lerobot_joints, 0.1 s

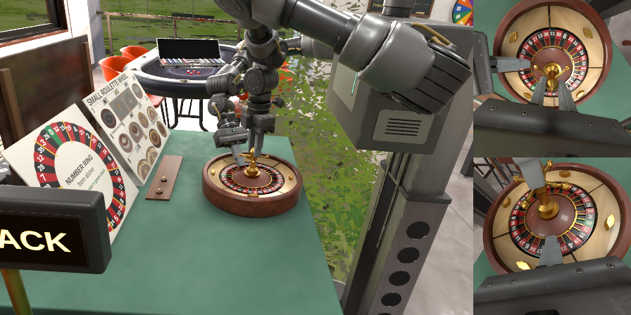R joints 74 38 -102 106 -44 22 36, 381 -95 58, -38 64 -67, 86 51 0, 0. L joints 113 -13 -118 117 -51 6 -113, 345 -30 139, 0 0 -100, -50 86 0, 24. Torso joints 753. Base. Camera 387 861 557, 1 -89 -45, -100 -4 6
{"right_j1.pos": 73.6, "right_j2.pos": 37.8, "right_j3.pos": -102.4, "right_j4.pos": 105.6, "right_j5.pos": -44.0, "right_j6.pos": 21.6, "right_j7.pos": 36.3, "right_grip.pos": 0, "left_j1.pos": 113.3, "left_j2.pos": -13.5, "left_j3.pos": -118.1, "left_j4.pos": 117.0, "left_j5.pos": -50.7, "left_j6.pos": 6.3, "left_j7.pos": -112.8, "left_grip.pos": 21, "t1.pos": 752.6, "forward.pos": 0.0, "left.pos": 0.0, "turn_left.pos": 0.0}

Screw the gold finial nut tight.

{"right_j1.pos": 73.6, "right_j2.pos": 37.8, "right_j3.pos": -102.4, "right_j4.pos": 105.5, "right_j5.pos": -44.0, "right_j6.pos": 21.5, "right_j7.pos": 36.3, "right_grip.pos": 0, "left_j1.pos": 113.3, "left_j2.pos": -13.5, "left_j3.pos": -118.1, "left_j4.pos": 116.9, "left_j5.pos": -50.7, "left_j6.pos": 6.3, "left_j7.pos": -112.8, "left_grip.pos": 34, "t1.pos": 752.5, "forward.pos": 0.0, "left.pos": 0.0, "turn_left.pos": 0.0}
